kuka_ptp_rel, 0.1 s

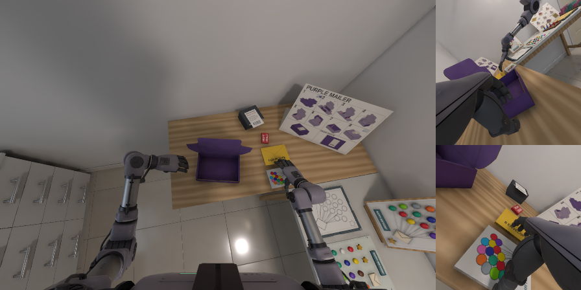R joints -25 24 108 26 -42 -6, 351 -358 26, 4 1 -100, 98 20 4, 96, tips 15 -34 109, 28 127 110, 5 129 110, -18 126 108, -43 117 92. L joints -3 19 111 71 -94 -71, 363 192 121, 1 -26 -96, -3 96 -26, 42, tips 15 -19 125, 23 -75 126, 5 -75 125, -13 -75 122, -34 -76 109. Torso joints 569. Base. Head 0 69. Camera 216 0 856, 36 0 -93, 0 -100 0

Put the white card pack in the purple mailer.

R: PTP_REL {A1 0.34, A2 -0.33, A3 -0.92, A4 0.25, A5 0.46, A6 -0.70}
R: SET_thumb({thumb_x 0.1, thumb_y 0.2, thumb_z 1.8})
R: SET_index({index_x -0.1, index_y -1.1, index_z 1.2})
R: SET_middle({middle_x 0.0, middle_y -1.3, middle_z 0.2})
R: SET_ring({ring_x 0.1, ring_y -1.2, ring_z 0.9})
R: SET_little({little_x 0.5, little_y -2.1, little_z 2.3})
L: GRIP(41.7)
